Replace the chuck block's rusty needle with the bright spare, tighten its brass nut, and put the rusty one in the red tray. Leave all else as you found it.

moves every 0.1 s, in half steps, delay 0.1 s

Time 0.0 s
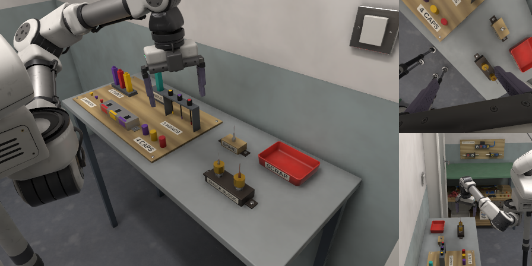C535 R484584406505600498596496528110e397553430

hold
B495500500
B483500500
B466500500
B451500500
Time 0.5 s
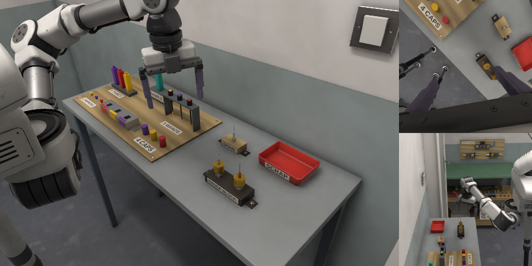C535 R481584403504600498596496528110e396553429

B443500501
B444500501
B451500500
B464500500
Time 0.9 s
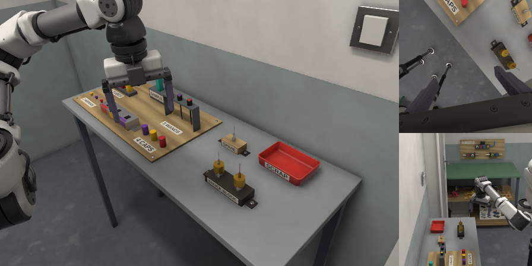C535 R464584388505600498596496528110e380553414

B481500500
hold
hold
hold
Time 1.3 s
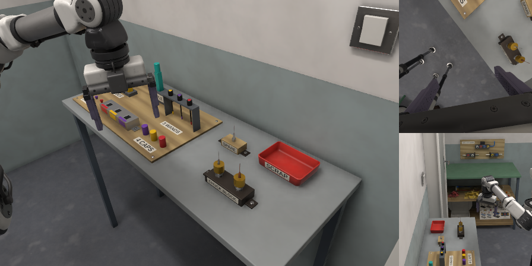C535 R459584383505600498596496528110e373553407

hold
hold
hold
R514504500503512506460
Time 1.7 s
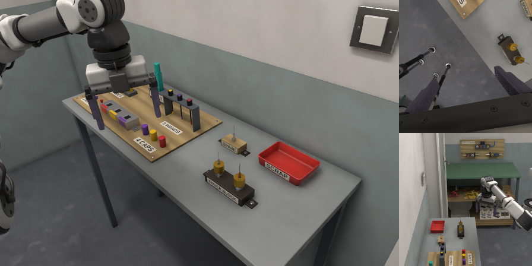C535 R459584383505600498596496528110e373553408

R531510499504528510460
R564522497503556508460
R590534498501580501460
R612540496499596499460
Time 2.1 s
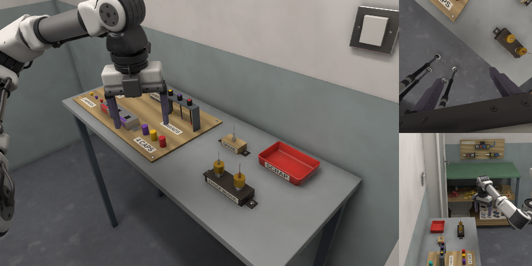C535 R468587383500600500600500502084e383554411

R620542496499602499467e626540521
R622542495500602500500e615514502
R619540497500600497500e609514493
R613538498500594497500e605528492
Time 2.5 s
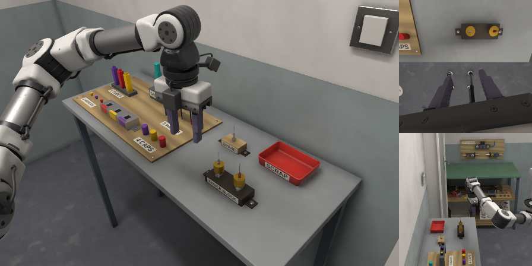C535 R489594382499600499583501444051e408561415

R606538496500586497500e593522487
R581530497500564497500e565498482
R554518499500542497500e539492485
R526506502500522497500
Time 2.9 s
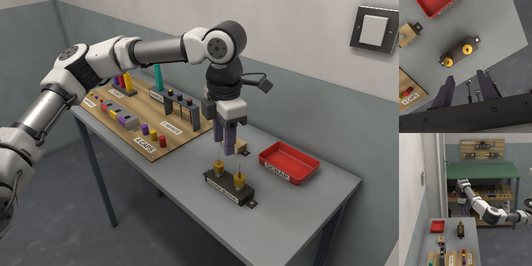C535 R511602381499600500535500406044e427564412

R510502501
hold
hold
hold
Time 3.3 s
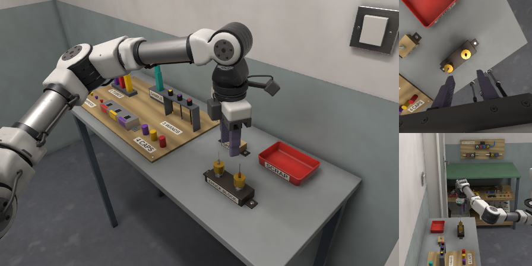C535 R513603381500600500528500404044e429564412

R504506501500502500500
R508516500500506500500
R517536500500514500500
R523554500500522500500
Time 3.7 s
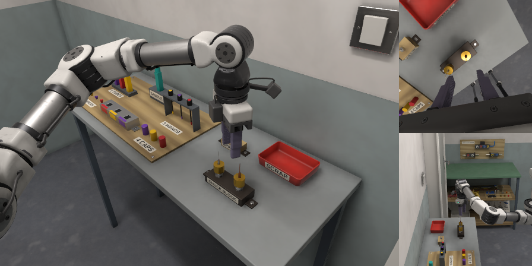C535 R514605381500600500526500403044e430564412

R524568498500528500500
R521572498501530499500
R513570498501530499500
R504564501500526500500
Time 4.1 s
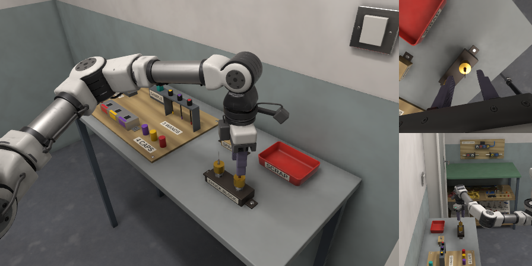C535 R518617381500600500509500400044e433572412

R500552500500518500500
R500540500
R500526500
R500516500500500500500
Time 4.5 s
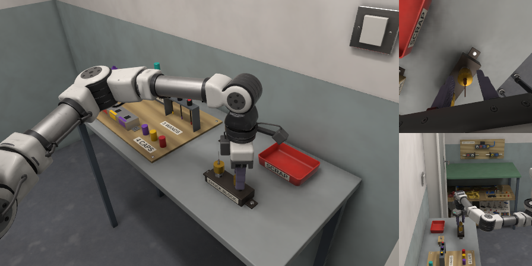C535 R519628381500600500496500400044e434578413

R500506500
R500502500
hold
R500500500500500500470
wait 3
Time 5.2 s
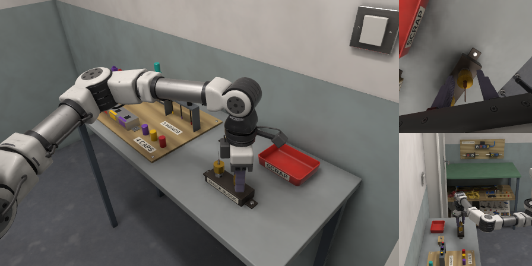C535 R518630381500600500496500400044e434579414

hold
hold
hold
hold
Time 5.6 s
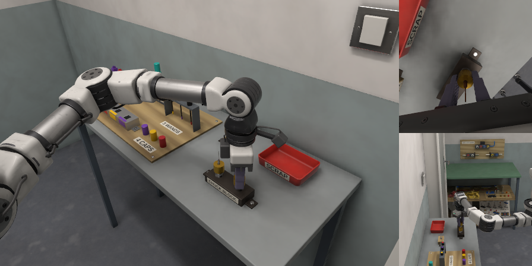C535 R518630381500600501496501400026e434579414

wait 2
R500500500500466500500
R500500500500428500500
R500500500500400500500
R500500500500388500500
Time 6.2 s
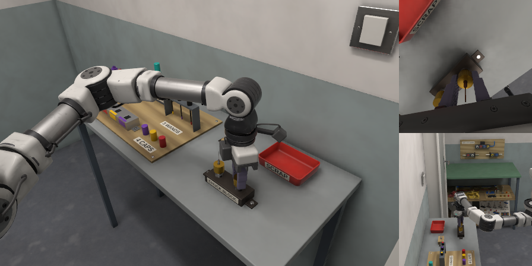C535 R518630381500600500527500404026e434578413

R500500500500382500500
R500500500500380500500
R500500500501380501500
R499500501500380503500
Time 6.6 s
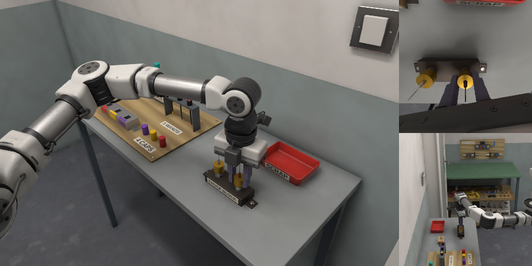C535 R519630381500600500583500445026e433574413

R499500501500380503500
R499500501500378503500
R499502501500378503500
R499502501500380503500
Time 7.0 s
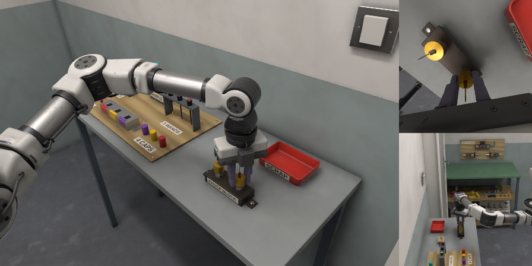C535 R519630381501600500597499525026e433570412

R499502501500380503500
R497502500500380503500
R497502500500380503500
R497502500499380504500
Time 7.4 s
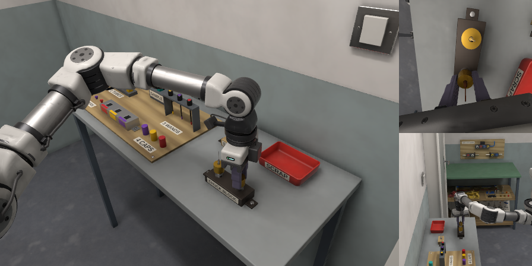C535 R519630381501600501546499589026e432565411

R497502500497380503500e501498499
R497502500499380501500e499510504
R497502500499380501500
R497502500499380501500e499510504
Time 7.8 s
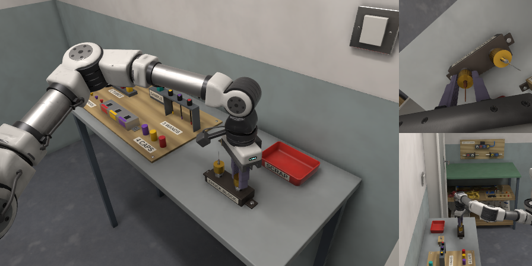C535 R519630381501600501465499594026e432563410

R497502500499380501500
R497502500499380501500e500500500
R497502500499380501500e500508503
R497502500499380501500
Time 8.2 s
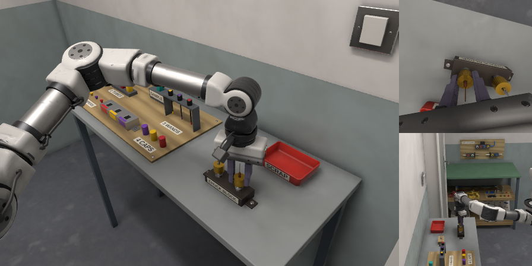C535 R519630381501600501404500528026e432562410

R499502499499390501500e499496499
R499502499499408501510
R499502499499444501500
R500504500499476501500
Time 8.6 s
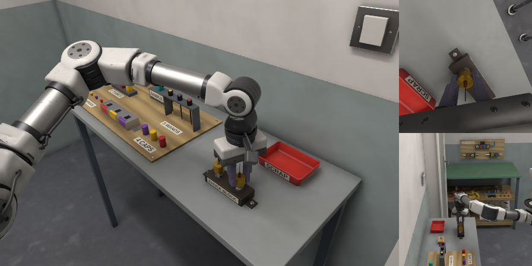C535 R519629381501600501409501458026e432561409

hold
hold
hold
R500498500500508500500
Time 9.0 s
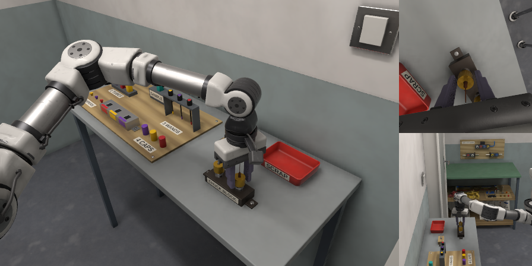C535 R519630381500600500411500454036e432561409

R500498500500536500500
R500500500500570500500
R500500500499598499500
R500500500499612499500
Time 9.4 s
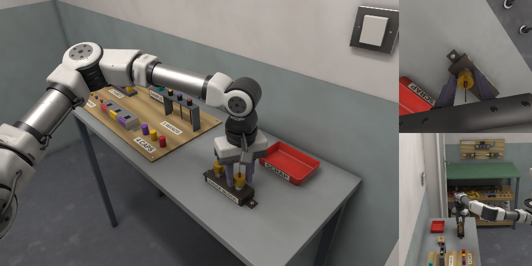C535 R519630381500600500403500476036e432562410

R499500501499618499500
R500500500500620500500
R500500500500620500500
R500500500501620499500
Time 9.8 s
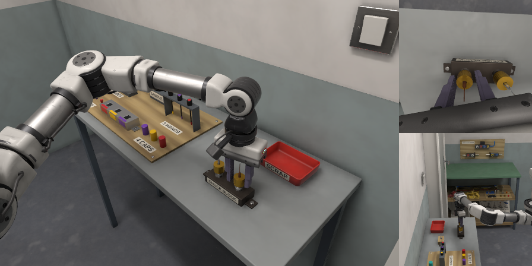C535 R518630381500600500415500553036e432568411

R500500500499620499500
R500500500499620499500
R500500500499620499500
R500500500500620500500
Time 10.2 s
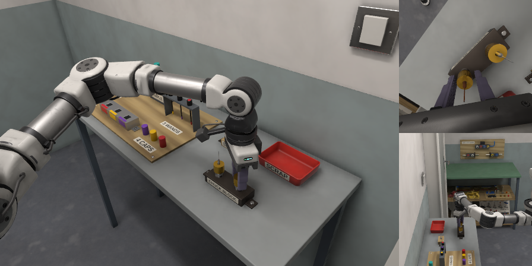C535 R519630381500600500482500598036e433572413

R500500500500620500500
R501500499499620499500
R500502500499620499500
R500500500500620497500
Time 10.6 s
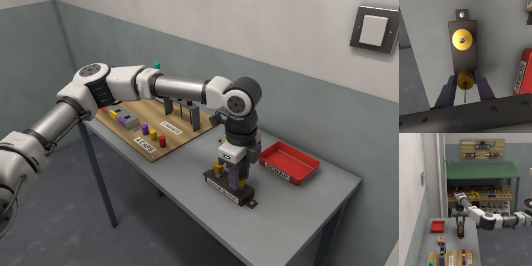C535 R519630381500600500569500572036e433576413

R500500500500620500500
R499500501500620500500
R500500500500620500500
R500500500499620499500
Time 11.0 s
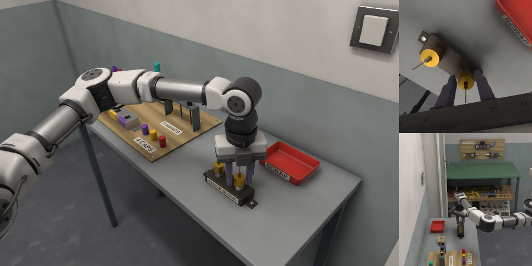C535 R518630381500600500600500497036e434579414

R500500500500620500500
R500500500500620500500
R500500500500620500500
R500500500499618499500
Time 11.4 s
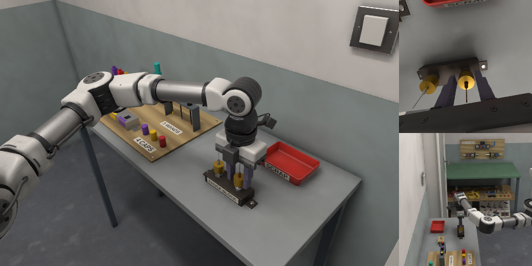C535 R518630381500600500565500424036e434582414

R500500500499608499500
R500500500500594500500
R500500500501558499500
hold
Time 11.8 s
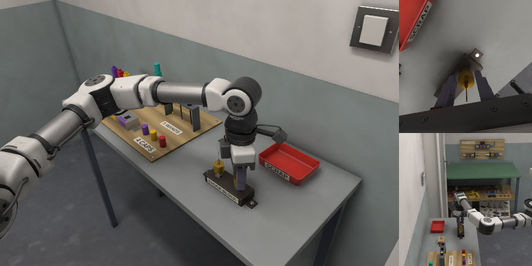C535 R518630381500600500499500400036e434584414

R500500500500504500500
R500500500500500500477
hold
hold
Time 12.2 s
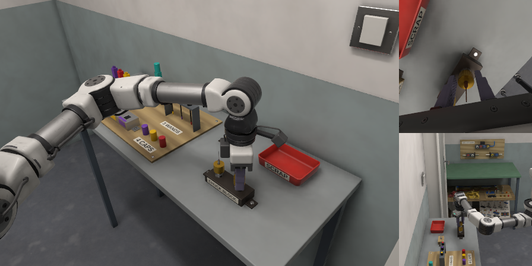C535 R519630381500600500495500400036e434584414

hold
hold
hold
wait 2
R500500503500464500500
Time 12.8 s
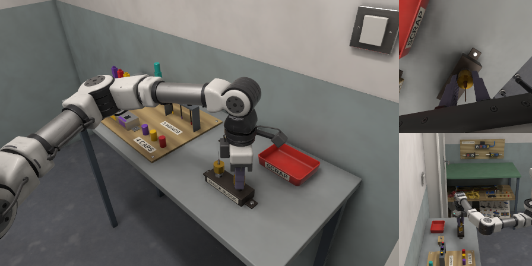C535 R518630381500600500495500400026e434584414

R500500503500428500500
R500500503500398503500
R500500503500386503500e501492499
R500500503501380501500
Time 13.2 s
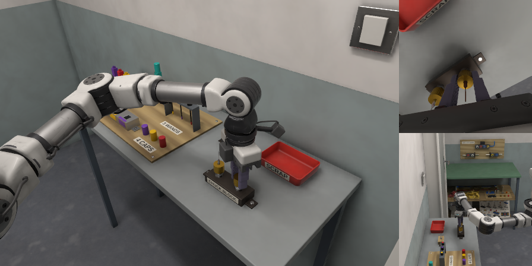C535 R518630381500600500544500410026e434582414

R500500503501378501500
R500500503501378501500
R500500503500378503500
R499500504500378503500e497492500
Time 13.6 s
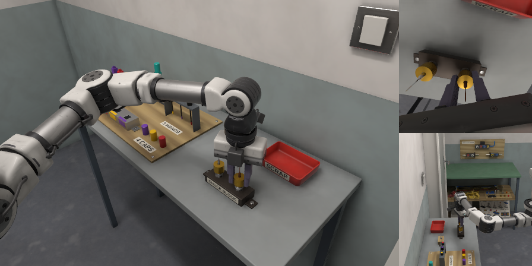C535 R519630380501600500596499472026e434580414

R499500504500378503500
R499500504500378503500
R497500503500378503500
R497500503500378503500
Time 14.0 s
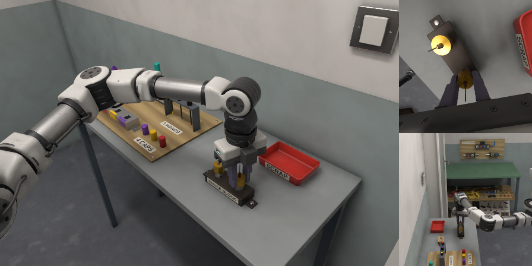C535 R519630381501600500585499553026e433578414

R497500503500378503500
R497500503500378503500
R497500503499378504500e500486497
R497500503499378504500
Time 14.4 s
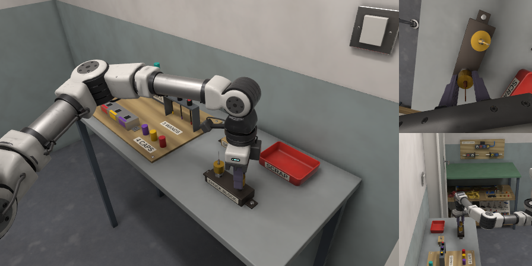C535 R519630381501600501518499598026e433574413

R496500502497378503500
R497500500499378501500
R497500500499378501500
R497500500499378501500
